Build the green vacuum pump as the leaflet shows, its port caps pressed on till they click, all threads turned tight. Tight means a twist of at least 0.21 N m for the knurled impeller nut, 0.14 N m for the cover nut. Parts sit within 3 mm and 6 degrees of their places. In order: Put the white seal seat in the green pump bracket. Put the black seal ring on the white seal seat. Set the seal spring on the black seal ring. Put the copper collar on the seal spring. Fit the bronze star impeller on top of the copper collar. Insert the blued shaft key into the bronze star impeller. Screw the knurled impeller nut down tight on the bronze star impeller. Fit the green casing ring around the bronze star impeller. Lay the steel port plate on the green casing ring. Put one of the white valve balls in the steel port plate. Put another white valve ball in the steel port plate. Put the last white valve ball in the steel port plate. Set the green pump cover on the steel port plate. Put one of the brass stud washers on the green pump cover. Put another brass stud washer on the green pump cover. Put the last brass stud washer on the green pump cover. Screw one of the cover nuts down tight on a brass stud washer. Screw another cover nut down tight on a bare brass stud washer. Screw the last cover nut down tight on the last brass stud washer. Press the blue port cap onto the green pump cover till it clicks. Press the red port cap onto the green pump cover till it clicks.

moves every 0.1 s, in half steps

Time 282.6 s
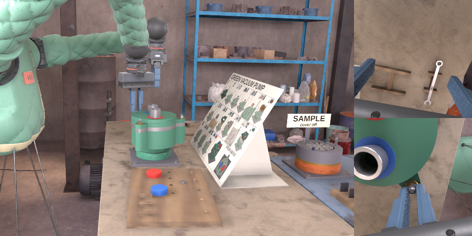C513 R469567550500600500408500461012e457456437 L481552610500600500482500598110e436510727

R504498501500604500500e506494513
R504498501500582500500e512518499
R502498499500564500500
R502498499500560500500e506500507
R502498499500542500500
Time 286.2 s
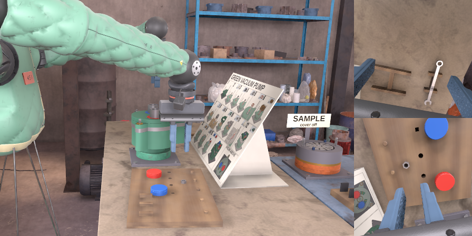C513 R507580477500600501401500484024e422492388 L481552610500600500482500598110e436510727

R521576457500490500500
R511560474e522506510
R503544489e523488516
R499520498
hold
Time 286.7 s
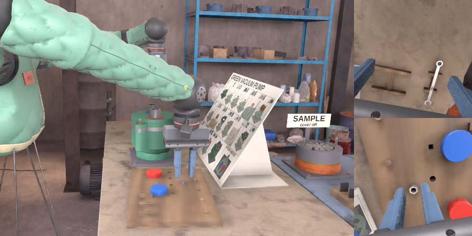C513 R509592472500600501402500480024e424494388 L481552610500600500482500598110e436510727

hold
hold
hold
hold
R497496503
R497494505
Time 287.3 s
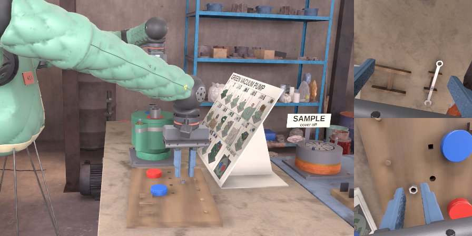C513 R509592472500600501402500481024e424494388 L481552610500600500482500598110e436510727

hold
hold
hold
R498508501498500499500
R498518499
R498522501
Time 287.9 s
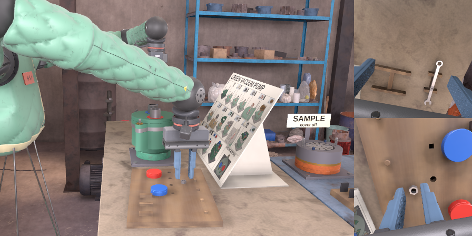C513 R509594472500600500402500480024e425494389 L481552610500600500482500598110e436510727

R498518501
hold
R496500501500500500485
hold
hold
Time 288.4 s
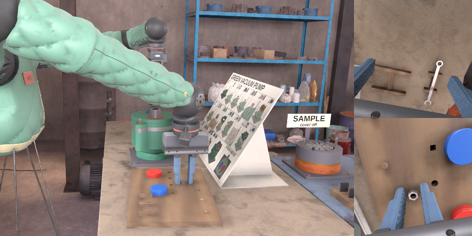C513 R509597472500600500402500480013e425494389 L481552610500600500482500598110e436510727

hold
R498496501500500500495
hold
R499490502
R499464502
R495432506
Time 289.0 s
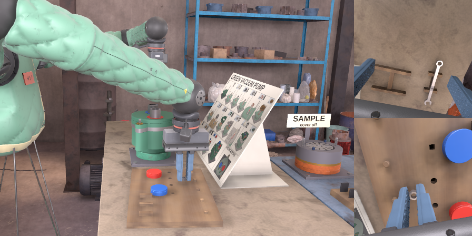C513 R509593472500600500402500480012e425494389 L481552610500600500482500598110e436510727

R486406517500496500500
R473396531500490500500e493476504
R458402550500484500500
R447410563500480500500
R443420570500478500500
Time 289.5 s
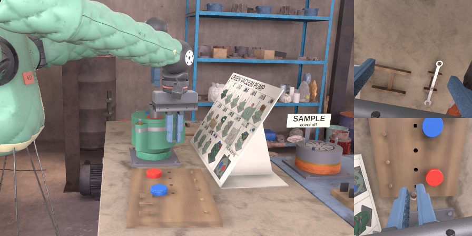C513 R500569483501600500405501469012e420487389 L481552610500600500482500598110e436510727

R442422573500476500500
R437426577501476502500e517458524
R437432577501478502500e520458527
R432442582501478502500e526454534
R432458582500476500500e533454541
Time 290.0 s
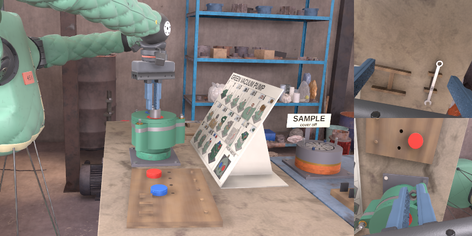C513 R485553502500600500413500450012e422477394 L481552610500600500482500598110e436510727

R441484571500478500500
R455510554500482500500
R474532532501490502500
R488540516
R495528506
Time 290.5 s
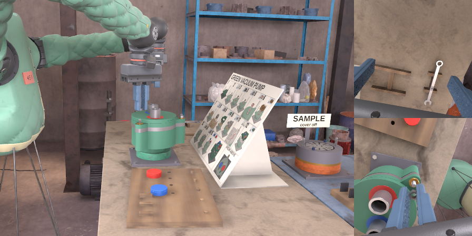C513 R477558512500600499419499441012e428471400 L481552610500600500482500598110e436510727

R496510501
hold
hold
hold
R498502501
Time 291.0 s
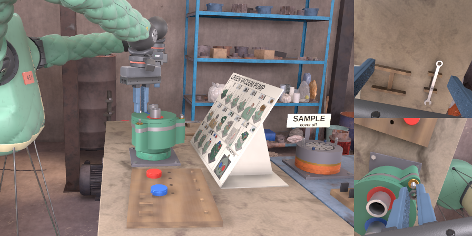C513 R477559512500600500419500441012e428472400 L481552610500600500482500598110e436510727

R498506501
R498508501
R499508502
R498508501
R498508501
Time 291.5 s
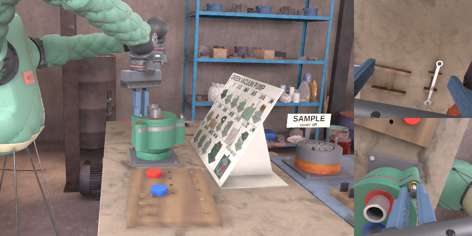C513 R477562512500600500419500441012e429472400 L481552610500600500482500598110e436510727

R498508501502500499500
R498508501
R498508501
R499510502
R497510503
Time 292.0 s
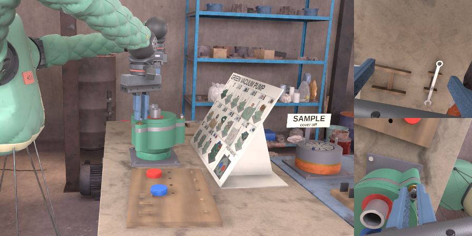C513 R477565512500600501419500441012e430473400 L481552610500600500482500598110e436510727

R496508501
R498504501
hold
hold
hold
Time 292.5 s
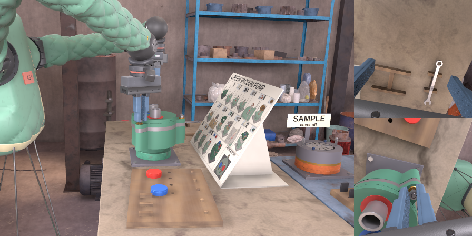C513 R477566512500600501419500441012e430473400 L481552610500600500482500598110e436510727

R496500499500546500500e509498508
R494502500500592500500
R492502500500616500500e506482515
R492502500498618501500e508482514
R492502502500620500500
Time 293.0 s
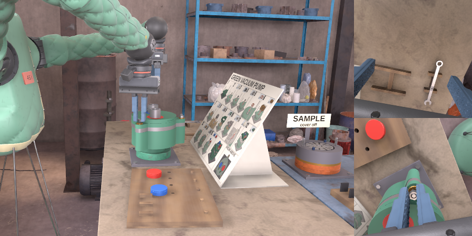C513 R476566512500600500402500519012e429470401 L481552610500600500482500598110e436510727

R492502502500620500500
R493502504500620500500
R493502504500622500500e509468524
R493502506501620502500e509472524
R495502506501612502510e510470526
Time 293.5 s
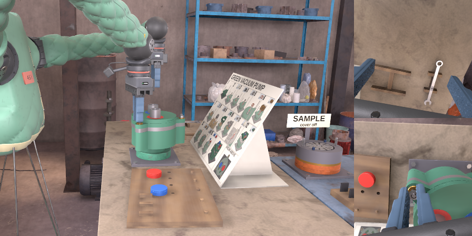C513 R475566513500600500468500595012e428462405 L481552610500600500482500598110e436510727

R497502505500574500505
R497500503500530500500
hold
R499496502500494500500
R500496500500454500500
